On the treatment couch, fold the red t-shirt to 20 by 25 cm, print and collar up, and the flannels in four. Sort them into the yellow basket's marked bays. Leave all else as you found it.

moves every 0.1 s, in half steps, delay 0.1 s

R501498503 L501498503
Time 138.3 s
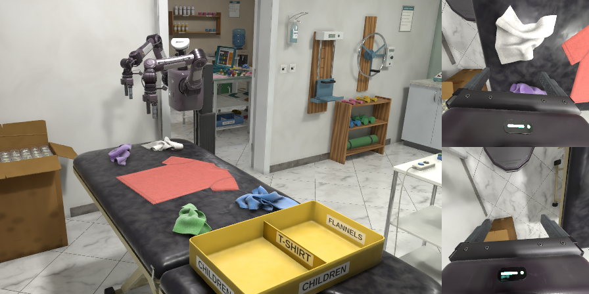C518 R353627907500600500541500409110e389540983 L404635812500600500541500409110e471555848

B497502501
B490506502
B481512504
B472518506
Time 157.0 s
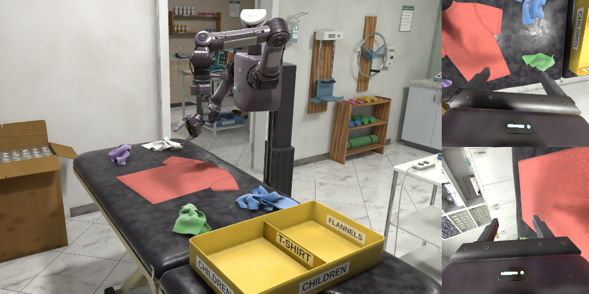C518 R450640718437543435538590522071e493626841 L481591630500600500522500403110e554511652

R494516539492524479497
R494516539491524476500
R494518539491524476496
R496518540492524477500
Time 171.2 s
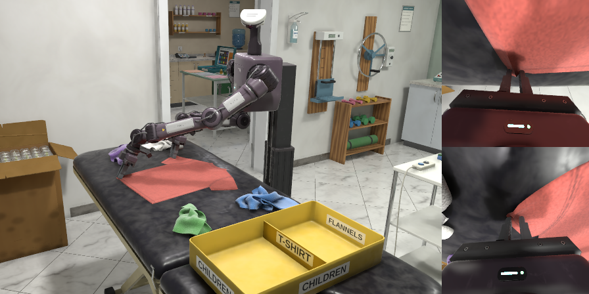C518 R438682765476595482561500420011e533639811 L381682692455587481539500408011e492609695

R505506498501500498497 L509508495501500498497
R505504498 L509506493
R506504496501500498495 L509508493501500498495
R506506496500500500500 L508508492
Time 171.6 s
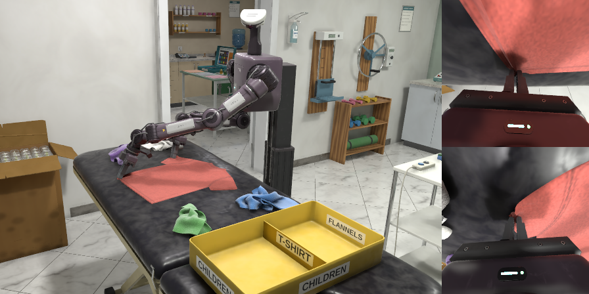C518 R438682765476595482560500420002e533639812 L381682691455587481539500408002e493609694

R506504496 L508508492
R506504496 L509508493
L509506493
hold
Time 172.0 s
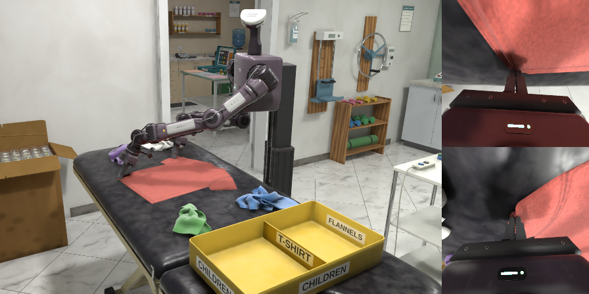C518 R439682764476595482561500420002e533639812 L382682691455587481539500408002e493610694

R504506500 L507508494
L506508496
hold
hold
R507490494500500500500 L509500495502500501500
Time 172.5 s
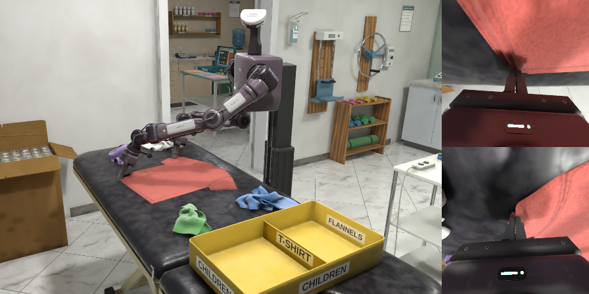C518 R439682764476595482561500420002e534639812 L382682691455587481539500408002e494610694

R512474488498498504500 L509494493504500502500
R517454481499498508500 L510484491505498504500
R523442477498498510500 L510472491508498506500
R526442474496496509500 L513470490508500506500
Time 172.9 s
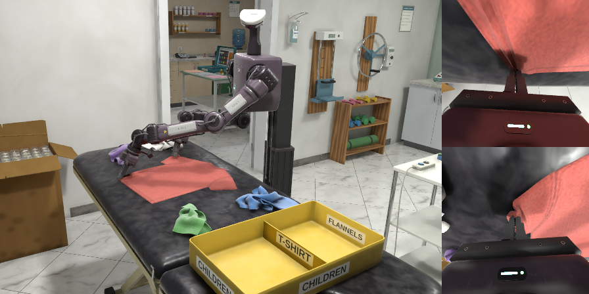C518 R441677761473594481561501421002e534640816 L383680689454587483540503408002e496613691

R528446471496496509500 L513472490508500508500
R528448464498496510500 L511476490508498508500
R530450461498496510500 L509478489508498506500
R533456460495496511500 L512480488508500506500
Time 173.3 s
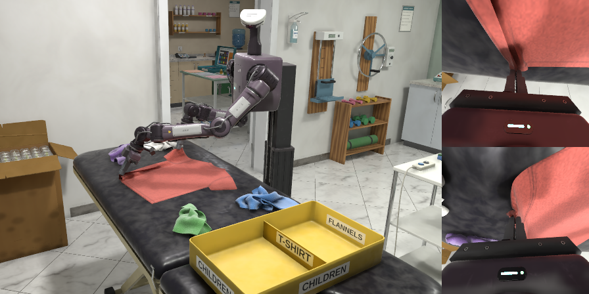C518 R447665754467592478563505423002e530639824 L385674687450586488540511409002e502618687

R534464456495496511500 L513482486509500508500
R538470451494496513500 L514484487509498508500
R542474448494496513500 L515486485509498508500
R544484449499496508500 L515490485510498507500
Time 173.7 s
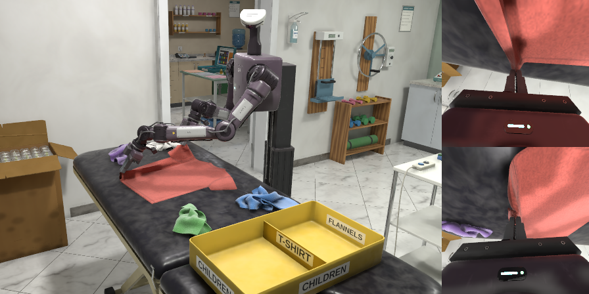C518 R454656745459588474565508424002e517637834 L387671684445583493540519410002e507621685

R544496449 L515496485508500506500
R544506447506498502500 L513500484508500508500
R544512449508498501500 L516504483509498508500
R540518452509498499500 L513506484509498508500
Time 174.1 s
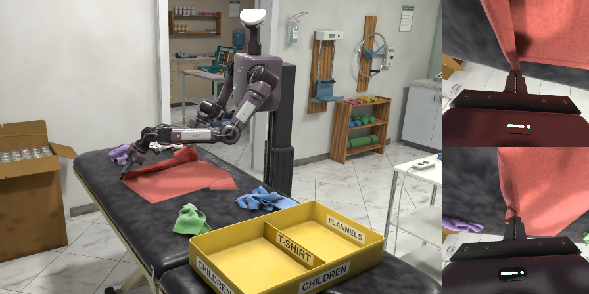C518 R463655733456586475565512425002e499632833 L390670680441581499539527412002e512624684

R541526455509498499500 L513508486509500508500
R538534458508498501500 L514510488508500506500
R534542460509498499500 L514514488508498506500
R530546465509498499500 L511516490509498508500
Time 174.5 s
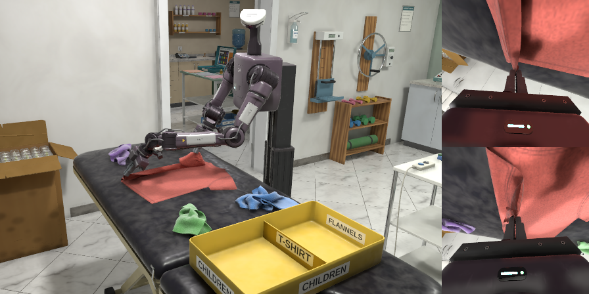C518 R471661723455587480566518427002e491630822 L393672677437577504538536415002e516627683

R529546469508498501500 L510518491509498508500
R524546474506498501500 L509518493508500506500
R519544480504498500500 L508516497507500505500
R516538487504498500500 L506512496505498504500
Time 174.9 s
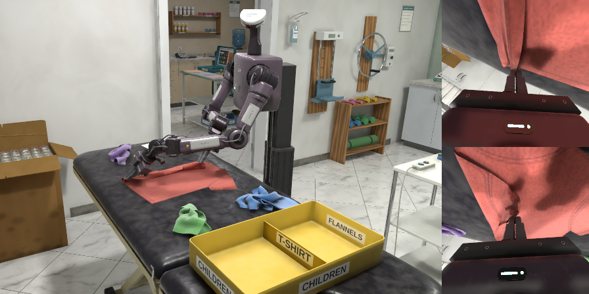C518 R477672715455588486567523429002e491630812 L395676674433573508537543418002e519628683

R511528490504498500500 L504510500503498503500
R506514496 L504504502501500503500
hold
hold
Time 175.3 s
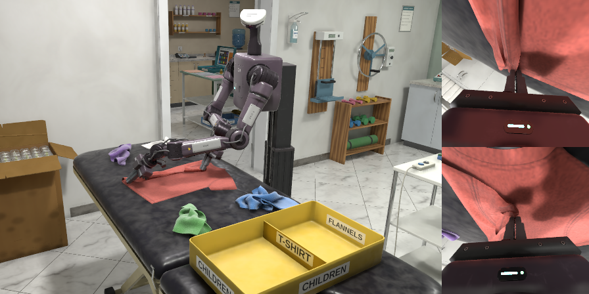C518 R479678712455589488568525431002e493631808 L395679674431571510536547419002e521629683

L501498503
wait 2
R501500503 L501498503
hold
L500496504
hold
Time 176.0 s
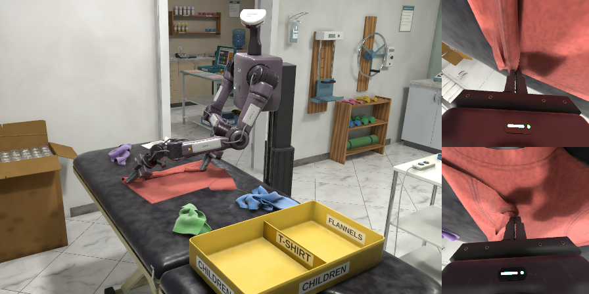C518 R479678713456589488568524431002e493631808 L395679673431571510536546419002e520629683

L501498503
hold
R501498503 L505498498
R500498504499500502500 L511496490
R499498506 L516494483
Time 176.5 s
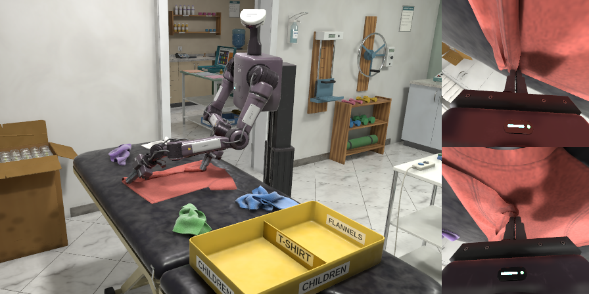C518 R479678713456589488568524431002e493631809 L395679673431571510536546419002e521629683

R499498506 L515494480
L511496485
L506498496
R501498503
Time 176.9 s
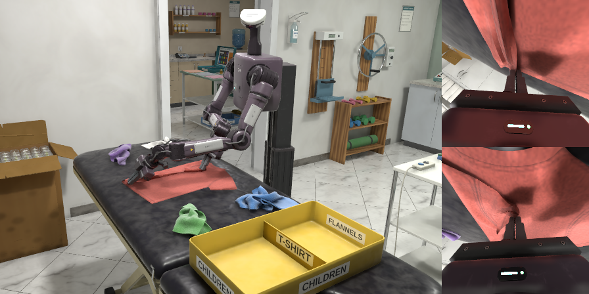C518 R479678713455588488568525431002e492631809 L398678669431571510536546419002e522629681

hold
hold
R501498503499500502517 L502496501502500501517
R502498501 L504494500
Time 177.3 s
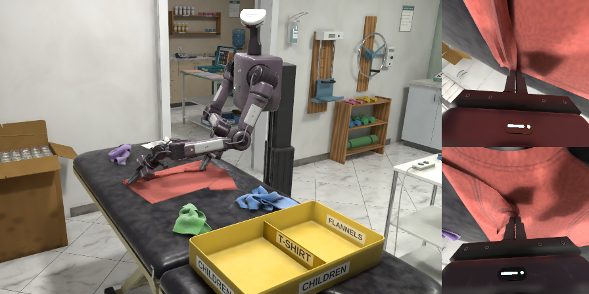C518 R479678714455588488568525431002e492631809 L398678669431571510536547419002e523629681

R506494496498500499532 L508490497499502502532
R515482485 L519478486
R524470475 L527466477
R526464474 L533462475
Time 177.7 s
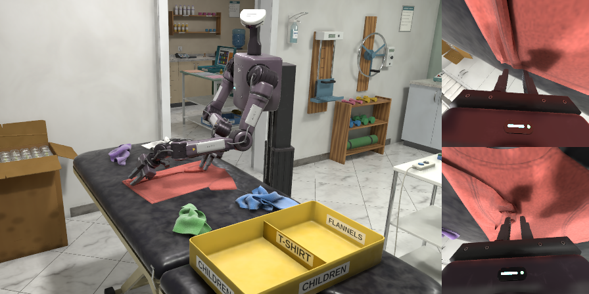C518 R481676711455588487568524430027e492631808 L401675667430571511535547419034e524630681

R525464478 L535462478e521500483
R521466481496498500500 L535458480
R518466484491494501500 L534456482
R516466483482490501500 L532456486
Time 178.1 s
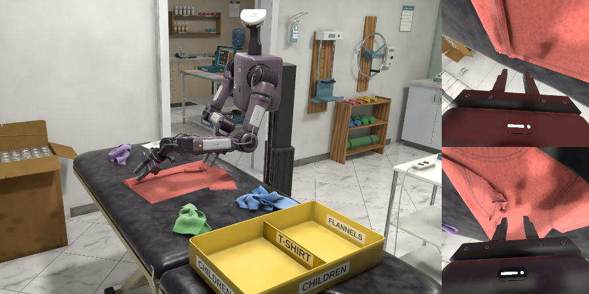C518 R485668706455588485568523431034e492629802 L408667661430571510535547419034e530630677

R515466485474486500500 L532456486
R511472490476486500500 L526464490
R508480492480490500500 L518474495
R505490498489494500500 L509488499
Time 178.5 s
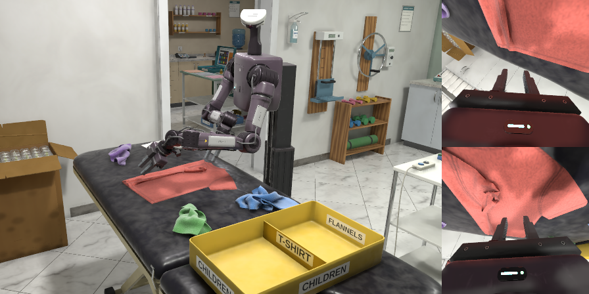C518 R488662702457584466575512435034e490629806 L414658658430571510535547419034e533631676

R502498501
L502498501
hold
hold
